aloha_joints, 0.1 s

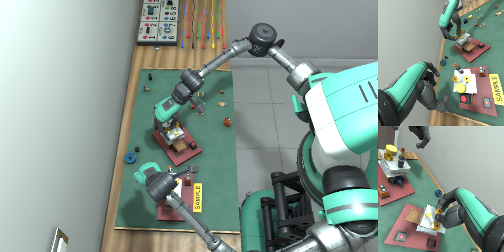R joints 115 53 -99 100 86 -57 23, 584 -161 144, 1 1 -100, 89 45 1, 10, tips 14 33 124, 24 58 124, 5 58 124, -10 43 56, -22 42 51. L joints 88 29 -54 77 84 -81 -18, 606 75 183, 0 0 -100, -50 87 0, 38, tips 15 -10 114, 15 -83 115, 6 -43 74, -10 -41 66, -22 -39 60. Torso joints 218. Base. Camera 488 522 1157, 2 -57 -82, -100 -2 0
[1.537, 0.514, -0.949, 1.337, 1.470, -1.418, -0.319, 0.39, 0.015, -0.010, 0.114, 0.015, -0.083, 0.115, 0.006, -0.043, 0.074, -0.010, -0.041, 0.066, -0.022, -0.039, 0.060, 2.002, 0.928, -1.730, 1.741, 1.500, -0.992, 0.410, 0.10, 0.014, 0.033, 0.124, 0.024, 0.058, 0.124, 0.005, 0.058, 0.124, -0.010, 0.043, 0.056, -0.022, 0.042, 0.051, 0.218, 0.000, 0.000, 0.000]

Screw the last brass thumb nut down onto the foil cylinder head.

[1.536, 0.517, -0.948, 1.341, 1.471, -1.418, -0.318, 0.39, 0.015, -0.010, 0.114, 0.015, -0.082, 0.115, 0.006, -0.044, 0.074, -0.010, -0.041, 0.066, -0.021, -0.039, 0.060, 2.025, 0.910, -1.747, 1.773, 1.407, -1.037, 0.599, 0.00, 0.022, 0.062, 0.111, 0.021, 0.043, 0.118, 0.005, 0.046, 0.118, -0.010, 0.044, 0.056, -0.022, 0.042, 0.051, 0.218, 0.000, 0.000, 0.000]
